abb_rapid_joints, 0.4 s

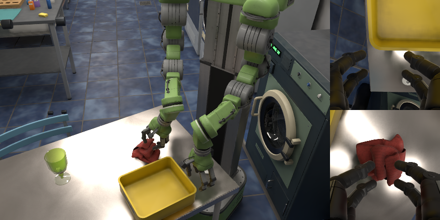R joints -39 -19 71 49 103 142 -122, 421 -35 87, 9 -37 -93, 14 -91 38, 31, tips 19 -23 146, 18 23 147, -18 23 147, -18 -23 147. L joints 7 -27 83 48 133 131 -165, 465 245 99, 0 0 -100, -34 -94 0, 61, tips 18 38 147, 18 -39 147, -18 -39 147, -18 39 147. Torso joints 691. Base. Camera 1125 638 1016, -60 -51 -61, -65 76 0
T_ROB_R: MoveAbsJ [-38.7,-19.1,71.5,49.2,102.8,142.4,-122.3], vmax, fine, tool0;
T_ROB_R: g_MoveTo 30.9;
T_ROB_R: Set_thumb [18.8,-23.5,146.4];
T_ROB_R: Set_index [18.4,23.4,146.9];
T_ROB_R: Set_middle [-18.4,23.3,146.5];
T_ROB_R: Set_ring [-18.4,-23.1,146.9];
T_ROB_L: MoveAbsJ [6.9,-27.4,83.3,48.0,132.5,130.8,-164.5], vmax, fine, tool0;
T_ROB_L: g_MoveTo 61.4;
T_ROB_L: Set_thumb [18.3,38.5,146.8];
T_ROB_L: Set_index [18.4,-38.9,146.6];
T_ROB_L: Set_middle [-18.4,-38.7,146.6];
T_ROB_L: Set_ring [-18.4,38.8,146.6];
Set_torso [690.6];
Set_base [0.0,0.0,0.0];

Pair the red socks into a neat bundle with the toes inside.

T_ROB_R: MoveAbsJ [-27.7,-12.3,64.2,57.1,117.5,144.3,-108.8], vmax, fine, tool0;
T_ROB_R: g_MoveTo 81.5;
T_ROB_R: Set_thumb [18.8,-51.3,146.7];
T_ROB_R: Set_index [18.4,51.1,147.0];
T_ROB_R: Set_middle [-18.4,51.5,146.7];
T_ROB_R: Set_ring [-18.4,-51.3,147.0];
T_ROB_L: MoveAbsJ [5.7,-31.2,84.9,50.7,132.1,131.5,-163.7], vmax, fine, tool0;
T_ROB_L: Set_thumb [18.3,38.7,146.8];
T_ROB_L: Set_index [18.4,-39.2,146.7];
T_ROB_L: Set_middle [-18.4,-39.0,146.6];
T_ROB_L: Set_ring [-18.4,39.3,146.6];
